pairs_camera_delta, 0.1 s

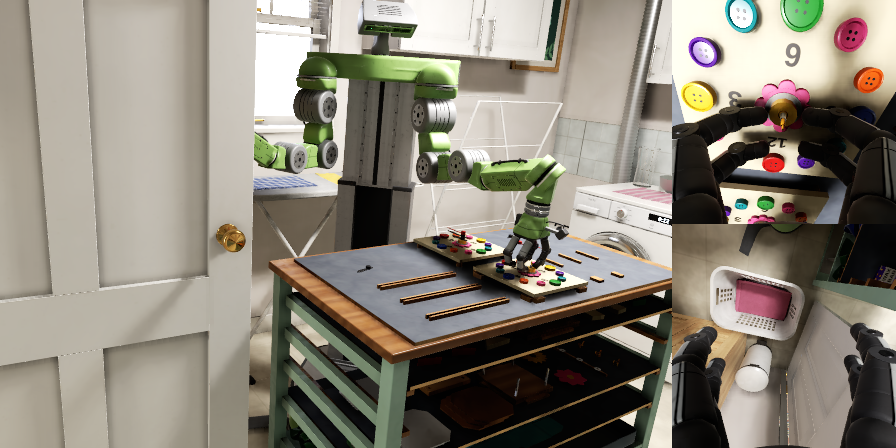R -322 -28 1646, -6 96 27, 72 23 -65, 126, tips 18 -74 147, 18 74 147, -18 74 147, -18 -74 147. L 483 115 1459, -10 94 33, -78 13 -61, 29, tips 19 23 130, 18 -22 130, -18 -21 130, -18 22 131. Base. Camera 522, 6 -96 -27

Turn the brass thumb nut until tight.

R: position x=+0 y=+0 z=+0 rotation rx=+0.0 ry=+0.0 rz=-0.1 thumb thumb_x=+0 thumb_y=+0 thumb_z=+0 index index_x=+0 index_y=+0 index_z=+0 middle middle_x=+0 middle_y=+0 middle_z=+0 ring ring_x=+0 ring_y=+0 ring_z=+0 | L: position x=+0 y=+0 z=+0 rotation rx=+0.0 ry=+0.1 rz=+0.0 grip=-3 thumb thumb_x=+0 thumb_y=-3 thumb_z=+1 index index_x=+0 index_y=+2 index_z=+1 middle middle_x=+0 middle_y=+2 middle_z=+1 ring ring_x=+0 ring_y=-3 ring_z=+0 | base forward=+0 left=+0 turn_left=+0.0
